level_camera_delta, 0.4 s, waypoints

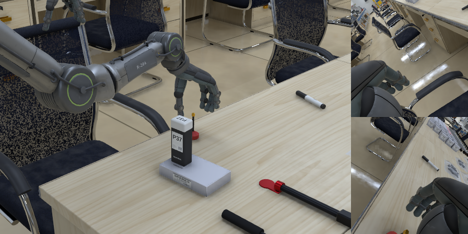R 50 652 1396, 0 100 0, 78 0 62, 70, tips 18 12 148, 26 100 149, 4 100 149, -15 100 145, -33 103 130. L -364 479 1694, 0 100 0, -73 0 -69, 114, tips 18 13 147, 25 -124 148, 5 -124 149, -15 -125 145, -33 -123 122. Camera 745, 0 44 90, 100 0 0

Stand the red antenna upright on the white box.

R501510498500500500496t500504500i499496500m500497500r500497500l500497500 L500500500500500500500
